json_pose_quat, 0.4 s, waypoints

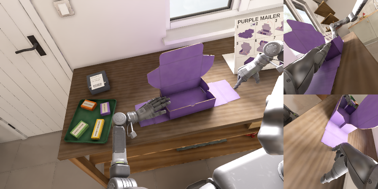R 488 -384 22, -4 -18 -98, 26 95 -19, 71, tips 16 -12 123, 15 103 124, 6 43 74, -10 40 66, -21 39 59. L 516 118 -8, -2 -63 -77, -16 77 -62, 30, tips 56 -104 74, 27 -145 95, 4 -153 102, -18 -144 98, -40 -122 85. Base. Camera 37 274 770, 65 -12 -75, -33 -93 -14
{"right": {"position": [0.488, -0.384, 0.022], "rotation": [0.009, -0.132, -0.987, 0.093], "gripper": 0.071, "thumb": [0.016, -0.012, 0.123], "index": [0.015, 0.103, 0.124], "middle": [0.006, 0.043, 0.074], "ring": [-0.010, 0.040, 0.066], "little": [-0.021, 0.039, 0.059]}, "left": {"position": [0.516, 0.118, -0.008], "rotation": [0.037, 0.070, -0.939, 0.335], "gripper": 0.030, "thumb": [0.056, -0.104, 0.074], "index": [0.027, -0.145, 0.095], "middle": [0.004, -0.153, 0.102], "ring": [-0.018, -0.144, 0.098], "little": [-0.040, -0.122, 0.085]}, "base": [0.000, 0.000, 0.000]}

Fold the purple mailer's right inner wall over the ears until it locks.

{"right": {"position": [0.490, -0.377, 0.029], "rotation": [0.010, -0.132, -0.987, 0.094], "thumb": [0.016, -0.013, 0.123], "index": [0.016, 0.107, 0.122]}, "left": {"position": [0.514, 0.118, -0.023], "rotation": [0.046, 0.074, -0.945, 0.314], "gripper": 0.014, "thumb": [0.055, -0.104, 0.074], "index": [0.028, -0.133, 0.108], "middle": [0.004, -0.153, 0.101], "ring": [-0.021, -0.139, 0.104]}}
